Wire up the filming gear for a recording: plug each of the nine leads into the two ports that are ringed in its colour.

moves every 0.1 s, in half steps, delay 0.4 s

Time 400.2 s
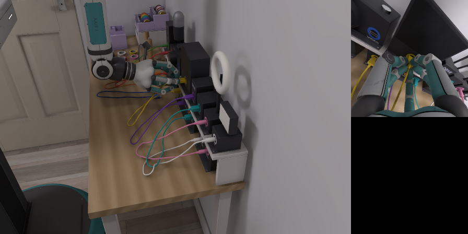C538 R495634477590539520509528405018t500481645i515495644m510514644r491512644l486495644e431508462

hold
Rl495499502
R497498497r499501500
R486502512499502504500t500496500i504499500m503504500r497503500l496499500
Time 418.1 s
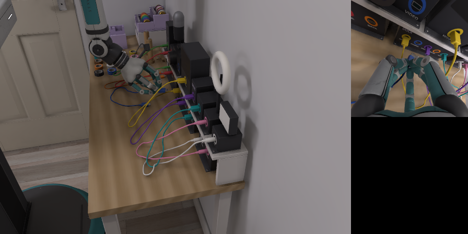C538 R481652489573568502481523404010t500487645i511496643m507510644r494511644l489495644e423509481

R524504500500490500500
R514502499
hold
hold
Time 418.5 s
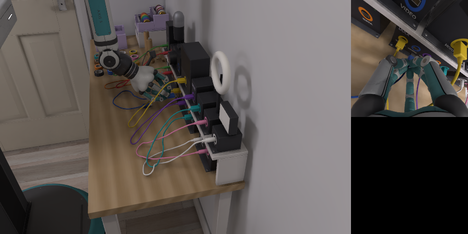C538 R489656487571568515500522403010t500487645i511496643m507510644r494511644l489495644e430513471

R499496499
hold
hold
hold
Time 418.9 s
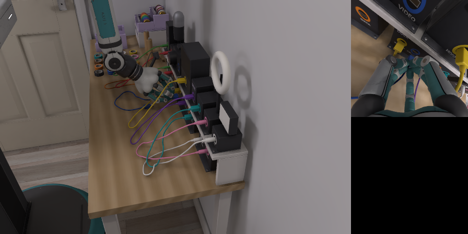C538 R491657487571568517501522403010t500487645i511496643m507510644r494511644l489495644e430513470

hold
hold
hold
hold
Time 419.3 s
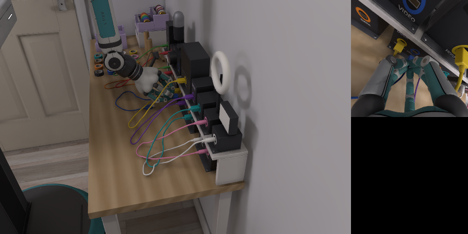C538 R491656487571568517501522403010t500487645i511496643m507510644r494511644l489495644e430513470

hold
hold
hold
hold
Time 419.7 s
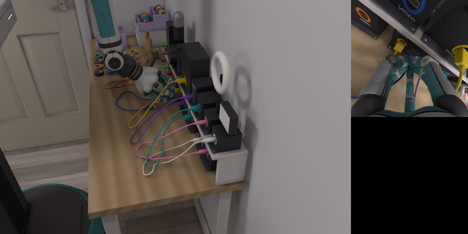C538 R491656487571568517501522403010t500487645i511496643m507510644r494511644l489495644e430513470

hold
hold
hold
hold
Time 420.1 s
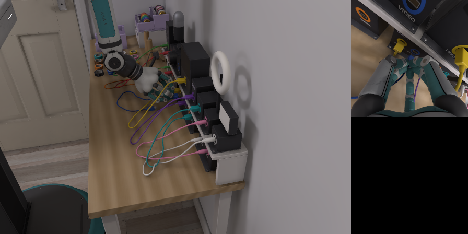C538 R491656487571568517501522403010t500487645i511496643m507510644r494511644l489495644e430513470

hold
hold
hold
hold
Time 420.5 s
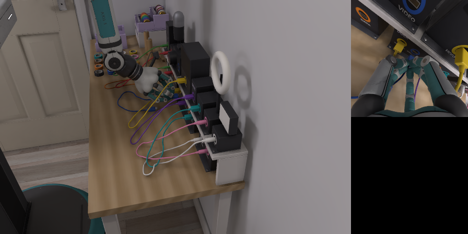C538 R491656487571568517501522403010t500487645i511496643m507510644r494511644l489495644e430513470

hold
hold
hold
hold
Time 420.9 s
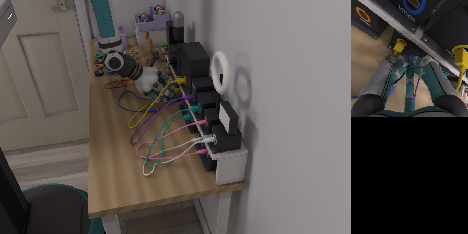C538 R491656487571568517501522403010t500487645i511496643m507510644r494511644l489495644e430513470

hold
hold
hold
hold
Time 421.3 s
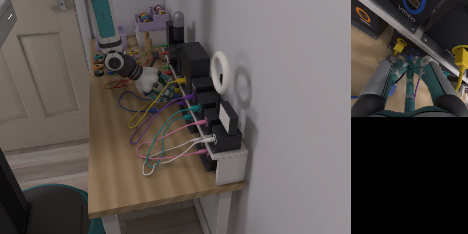C538 R491656487571568517501522403010t500487645i511496643m507510644r494511644l489495644e430513470

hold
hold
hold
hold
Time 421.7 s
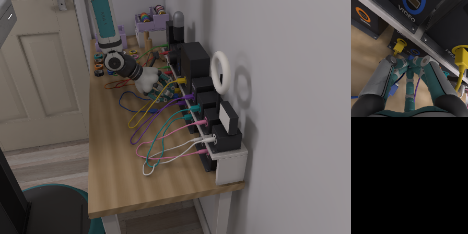C538 R491656487571568517501522403010t500487645i511496643m507510644r494511644l489495644e430513470

R504500498501500501500
R510500498
R510500498
R504502498
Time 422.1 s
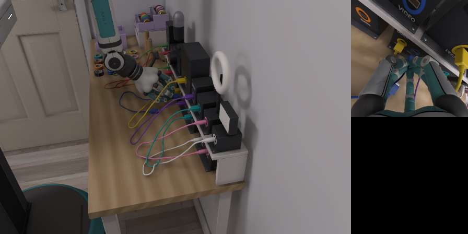C538 R491656487571568517501522403010t500487645i511496643m507510644r494511644l489495644e430513470

R501502499
R503500497
R503500497
R503500497
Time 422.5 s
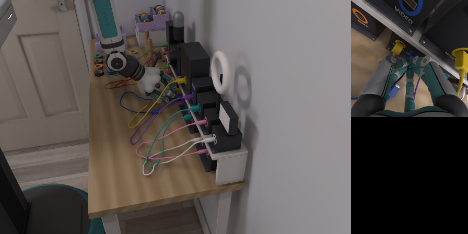C538 R493657487571569517501523403010t500487645i511496643m507510644r494511644l489495644e431514470

R504500498
R506498500
R506494500501500496500
R506492500502500489500
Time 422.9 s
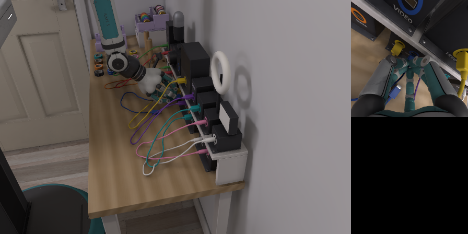C538 R494657487571569517501523403010t500487645i511496643m507510644r494511644l489495644e431514470

R506494500503500484500
R507494501505500483500
R507494501506500478500
R507496501506500476500m499498499
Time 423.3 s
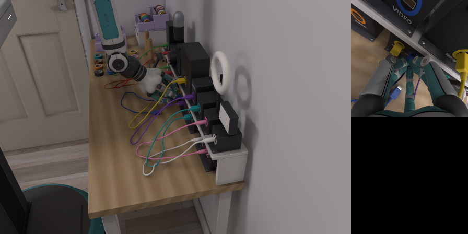C538 R494657487572567517501523403010t500487645i511496643m507510644r492511644l488495644e431515470

R507498501506500476500
R508498500506500476500
R510496501505500483500
hold
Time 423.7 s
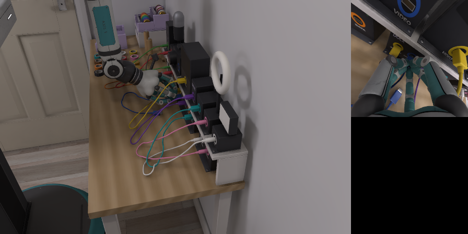C538 R494657487581555519505526404010t500487645i511497643m506510643r492512645l487495644e432521471

hold
hold
hold
hold
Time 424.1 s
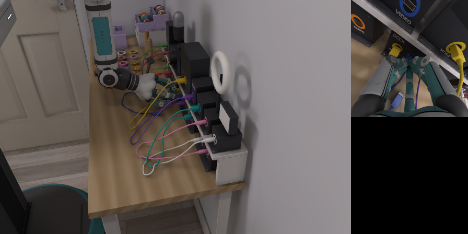C538 R494657487586547520508528404010t500487644i511497643m506510643r492512644l487495644e433526472

hold
hold
hold
hold
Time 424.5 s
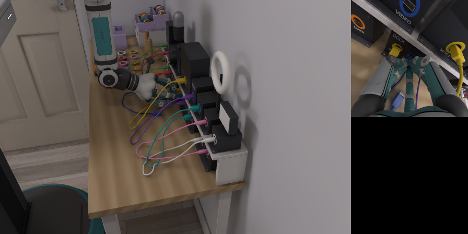C538 R494657487586547520508528404010t500487644i511497643m506510643r492512644l487495644e433526472

hold
hold
hold
hold
hold
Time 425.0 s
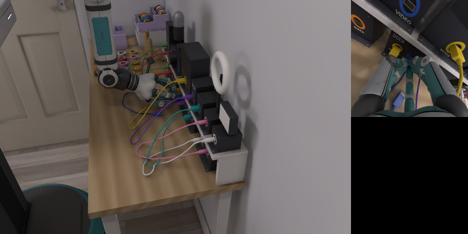C538 R494657487586547520508528404010t500487644i511497643m506510643r492512644l487495644e433526472

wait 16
R504496501501500496500
R499496499501500493500t500500499i500500501m500499500r501497499l502502499
R497500497501500493500t500495501i506498502m503504502r498502501l497500501
R496502499502500491500t500494502i507498503m504505503r497503502l495499502
R496504499502500491500t500492502i510497502m506508502r495507502l491498502
R497508497502500491500t500496502i505499502m503504502r497504502l494499502
R497512497502502491500t500495501i505498501m504505501r496505501l494499501
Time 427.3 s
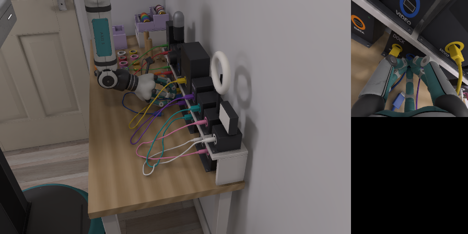C538 R494657487587544520508528404010t500487644i511496644m507510644r492512645l487495644e433527472

R500514497501502493500t500496500i504499500l496499500
R504510498501500496500i503499500l497499500
R508506500t500501500i500500501m500500499r500499500l499500500
R513502501i499500500m500499500l501500500
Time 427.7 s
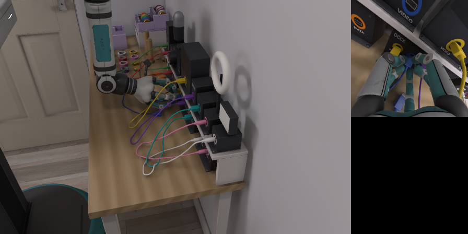C538 R494659487590538521510529405027t500478647i520494647m512517647r488517647l480493647e434534473

R517500502m499498500r502498500l500501500
R513498501t500504500i496501500m498497501r501499500l500501500
Rt500509496i488504495m493492495r508489494l512504495
Rt500520488i472509482m483479483r518475481l529509482
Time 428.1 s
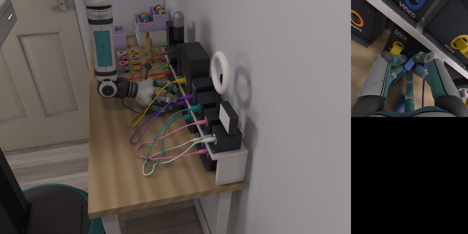C538 R495661487591536521510529405031t500477647i522493647m513519646r486519647l477492647e434536473

Rt500522485i469510477m481476477r521471475l535511476
Rt500523483i471509473m478471469r520469468l540517465
R504496501t500525480i471510472m479470466r520468466l542518462
Ri473509474m480470467
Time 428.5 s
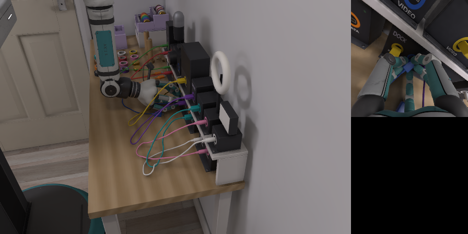C538 R497661488591537521510529405013t500487643i509497641m510512644r493514644l480491646e434537472

Ri479506481r520467464l541517462
Rt500526479i498501502m478471467r517468466
Rt500527479i506498511
hold
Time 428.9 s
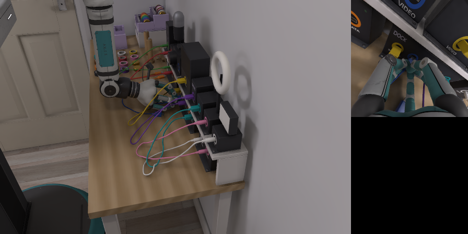C538 R497661488591537521510529405009t500487643i487504622m508510642r498512643l483492645e434537473

R509492502i500500501m474475469r512469469l539513464
R506492503i498500498
R501492501
R494490500
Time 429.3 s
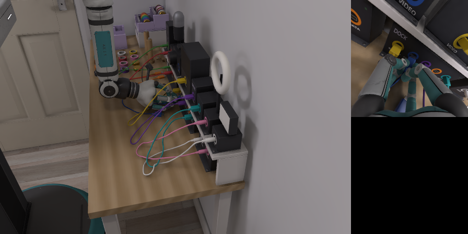C538 R496662487591537520510529405009t500487643i485505625m512506641r502511641l484495644e434537473

R482486502
R469482507i497499497m472482472r508471471l540508463
R462470512t500522483i498497499m477493484r503473478l536504468
R461456519500500497500t500518489i503495505m481498492r499478486l530502477
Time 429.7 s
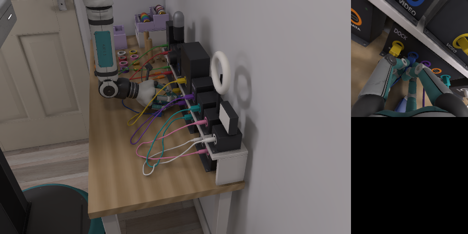C538 R495661487591536520509529405008t500489642i486507624m514499639r507509639l484498644e434536473

R466444529501500493500t500517489i504494506m481498493r498479488l529502479
R475436540504500490500t500521488i501496505m479496492r500476487l532503478
R485436543502500489500t500521488i501496506r500476488l532504479
R495440541504500487500t500517491i505495509m482500496r497480493l527503484
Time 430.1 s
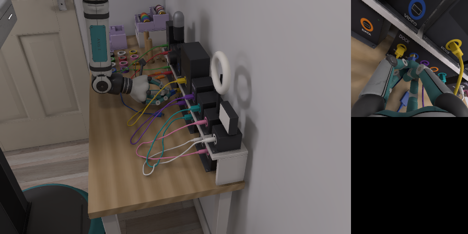C538 R488655490591536521510529405010t500490643i486509625m511491634r511509637l486501643e432531478

R514456532504500487500t500514494i508494511m485504500r494484497l522502489
R531474520502500489500t500511495i511493512m487507502r492487499l518501491
R534486510t500510496i513492513m489509503r491489500l516501493
R527494503t500509496i515492514m490509503r490490501l514502494
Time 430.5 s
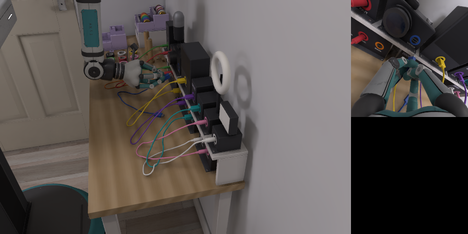C538 R485641500594528521513530405010t500490646i486508628m511490637r511509639l486500647e426522486

R514498502t500507496i516493514m492509503r491491500l513502494
Rt500506497i516493514m492509503r492491500l513503494
Ri516493513m493508503r492491499l513503494
R510494501t500505497i516494512m493508502r493492499l512503494
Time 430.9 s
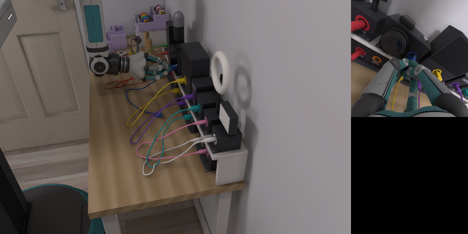C538 R491638503595523521514530406007t500490648i487506630m510494641r507511644l484496650e426522486

Rt500504498m494508503r494492499l512504495
Ri516494511l512504494
Ri516495512r495492499l512504495
Rt500503498l512504494
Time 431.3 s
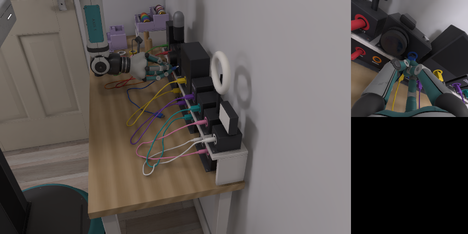C538 R491638503595524522514530406004t500491647i489504634m509497643r503511646l483494651e426522486

Rm495507502r496493499
hold
R508492500t500503499l512504495
R507490498509496505500
